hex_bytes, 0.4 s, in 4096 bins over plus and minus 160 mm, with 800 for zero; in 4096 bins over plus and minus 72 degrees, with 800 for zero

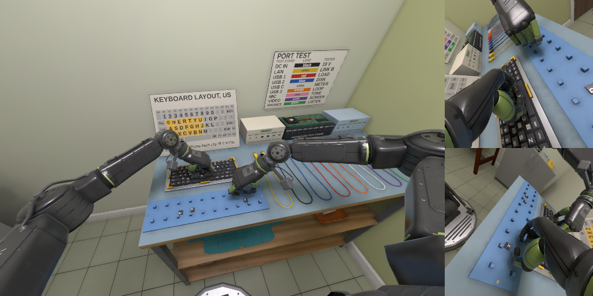R 75 495 318, 0 100 3, -99 1 -15, 11, tips 18 28 106, 18 66 108, 6 44 74, -10 40 66, -22 39 59. L -83 495 404, 0 100 -2, -98 0 -19, 4, tips 18 -33 107, 19 -59 108, 6 -45 63, -10 -42 56, -22 -42 51. Base. Camera 515, 0 64 77, 100 0 0

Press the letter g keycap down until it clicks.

8917898447F5809802E2680080080080080080080080080080080080080080080076C75583C7FD800804FE7800800800800800800800800800800800800800800800800800800
